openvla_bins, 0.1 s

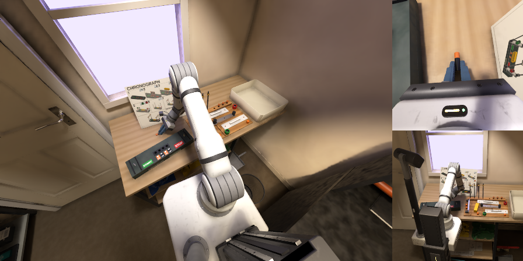R -252 12 934, -62 69 37, -47 -71 52, 12. Base. Head -23 54. Camera 776, 0 -59 -81

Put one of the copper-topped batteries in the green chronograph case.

128 125 124 128 128 128 0 128 128 128 128 128
